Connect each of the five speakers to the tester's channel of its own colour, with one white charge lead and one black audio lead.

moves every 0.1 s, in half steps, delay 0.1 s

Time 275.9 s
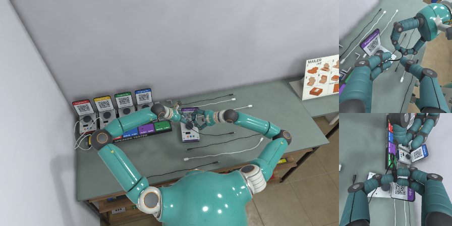C553 R532784451421555528483436575005t500488628i512510630m488509631e646773412 L520772444561572532564479426017t500518645i512483647m488483646e426721379

L500500500441428467500
L500500500441428467500
L498500500439428469500e518468490
L500500500443432471500
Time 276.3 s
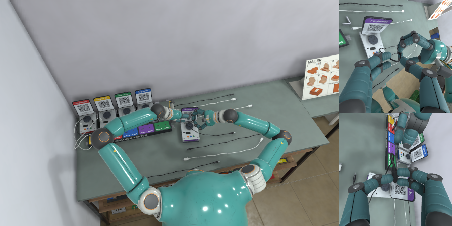C553 R532784451421555528483436575005t500488628i512510630m488509631e646773413 L520772444561572532577436495017t500518645i512483647m488483646e430713376

L500500500466458481500
L500500498488486494500
hold
L500500500
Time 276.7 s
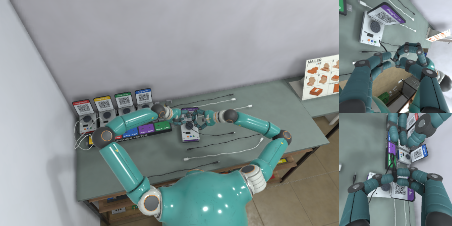C553 R532784451421555528483436575005t500488628i512510630m488509631e646773413 L520772443561572532566431529017t500518645i512483647m488483646e431711376

L504502502502500502500
L524504512504502516500
L542508521505506530500
L540510519507508536500
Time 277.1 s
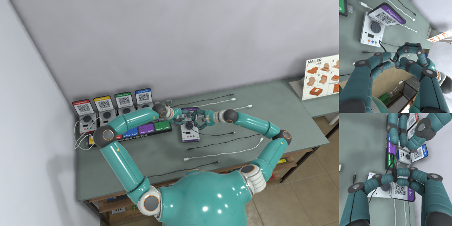C553 R532784451421555528483436575005t500488628i512510630m488509631e646773413 L521772445558575533570434527017t500518645i512483647m488483646e435709377

L524512508507506536500
L516512494507506536500
L516512484507506534500
L518512482506504522500e546480499
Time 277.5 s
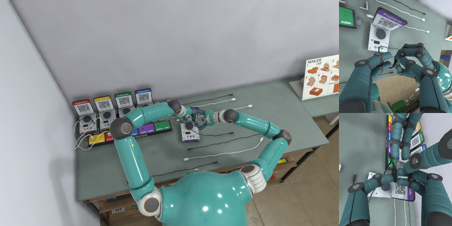C553 R532784451421555528483436575005t500488628i512510630m488509631e646773413 L527775447538586534587454520017t500518645i512483647m488483646e452701380

L518514486e520498504
L512512494
R498498502 L506508498
Ri500494496m500494497 L504502498500500500500
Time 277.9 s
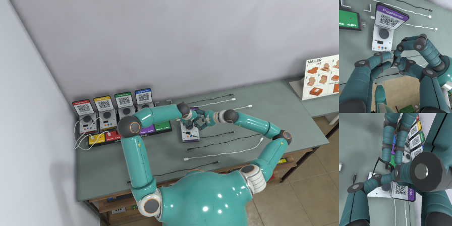C553 R532784451421555528482436575005t500487629i512508629m488510631e646773413 L531778444529589536591463518017t500518645i512483647m488484646e459699381

Lm500498501
L500502500
Lt500496500i500504500m500503500
Li500505500m500505500
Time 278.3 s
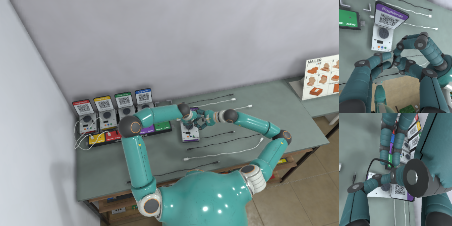C553 R532784451421555528483436575005t500487628i512509629m488510631e646773413 L531779444529589536591463518018t500518645i512483647m488482647e459699381

Lt500496500i500505500m500506500
Lt500496500i500505500m500505500
Lt500496500i500505500m500506500
Lt500496500i500505500m500506500
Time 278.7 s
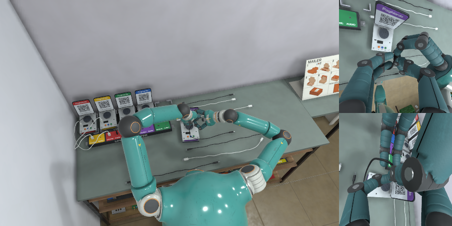C553 R532784451421555528483436575005t500487628i512509629m488510631e646773413 L531779444529589536591463518008t500513645i512489647m488487647e459699381

Lt500496500i500505500m500506500
Lt500496500i500500499m500507499
Lt500496500i500500499m500507499
Lt500501500m500507499
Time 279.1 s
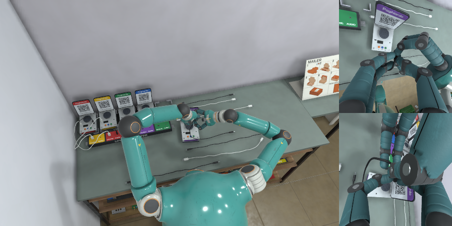C553 R532784451421555528483436575005t500487628i512509629m488510631e646773413 L531779444529589536591463518001t500510645i512491647m488492647e459699381

Lt500499500i500501500m500501500
Lt500493497i500506498m500505497
Lt500489495i500509497m500507496
hold
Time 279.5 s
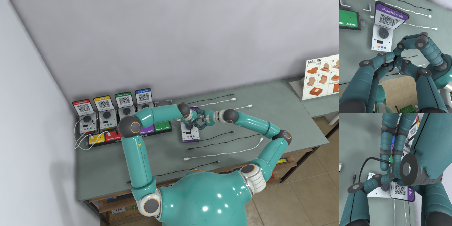C553 R532784451421555528483436575005t500487628i512509629m488510631e646773413 L531779444529589536591463518000t500508646i512491647m488496647e459699381

hold
hold
hold
hold
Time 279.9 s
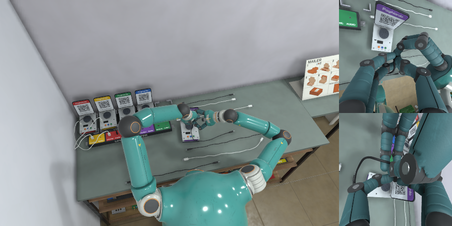C553 R532784451421555528483436575005t500487628i512509629m488510631e646773413 L531779444529589536591463518000t500507645i512492646m488499645e459699381

hold
Rt500508495i500494497
Lt500493497i500506498m500503499
Lt500500499i500500499m500495500
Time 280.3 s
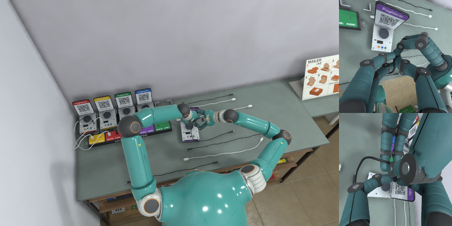C553 R532784451421555528483436575005t500487628i512509629m488510631e646773413 L531779444529589536591463518000t500507645i512492646m488499645e459699381

Lt500508500i500493500m500487501
Lt500511500i500491500m500485501
Lt500511501i500491501m500487501
Lt500506501i500495501m500490501
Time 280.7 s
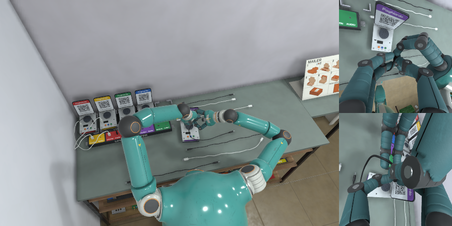C553 R532784451421555528483436575005t500488628i512509630m488510631e646773413 L531779444529589536591463518007t500512645i512488646m488489646e459699381

Li500498500m500493500
Lm500495500
L500500498
L498502494m500499500
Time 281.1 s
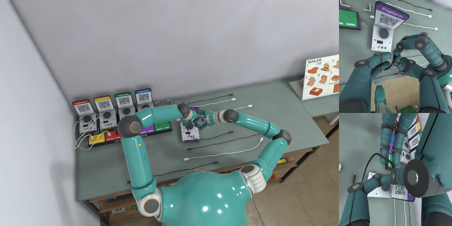C553 R532784451421555528483436575005t500488628i512509630m488510631e646773413 L531779444529589536591463518020t500519646i512483646m488479647e459699381

L496502494t500494500i500505500m500504500
L498500496
Lt500494500m500505500
Lt500494500i500505500m500505500
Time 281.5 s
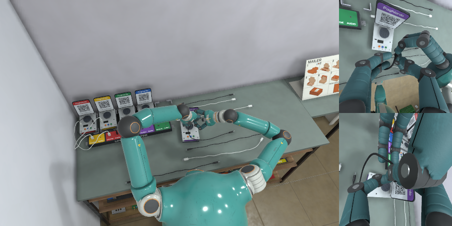C553 R532784451421555528483436575005t500488628i512509630m488510631e646773413 L531779443529589536591463518014t500515646i512486647m488481647e459698380

Lt500494500i500505500m500505500
Lt500494500i500505500m500505500
Lt500494500i500505500m500505500
Lt500499500i500502500m500505500
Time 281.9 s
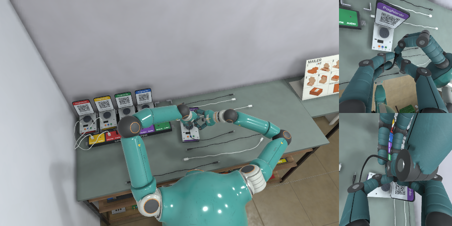C553 R532784451421555528483436575005t500488628i512509630m488510631e646773413 L531779443529589536591463518003t500508646i512491647m488486647e459698380

Li500500499m500506500
Lt500500499i500500499m500506500
Lm500506499
Lm500506499
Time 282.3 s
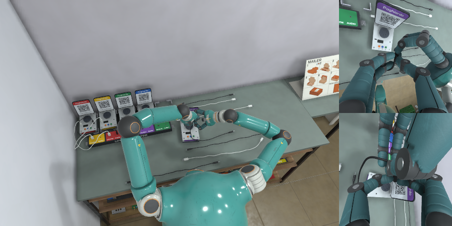C553 R532784451421555528483436575005t500488628i512509630m488510631e646773413 L531779443529589536591463518000t500508646i512491647m488491647e459698380

Lm500506499
Lm500506500
Lt500496498i500502499m500502499
Lt500490496i500507498m500505497
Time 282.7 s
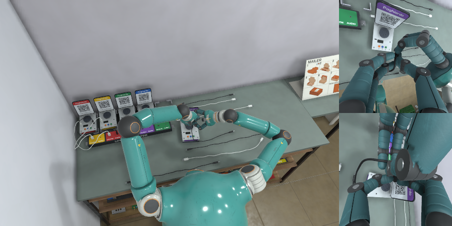C553 R532784451421555528483436575005t500488628i512509630m488510631e646773413 L531779443529589536591463518000t500508646i512490647m488496647e459698380

Lt500488495i500508497m500506496
hold
hold
Li500508497
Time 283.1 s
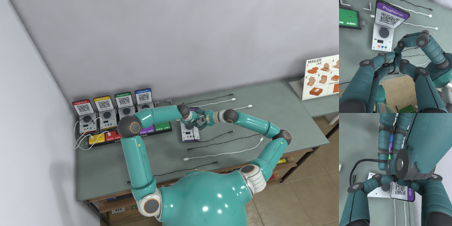C553 R532784451421555528483436575005t500488628i512509630m488510631e646773413 L531779443529589536591463518000t500505645i512491647m488499645e459698380

Lm500505498
Lt500490495
Li500509497
Lt500492496i500507497m500504498
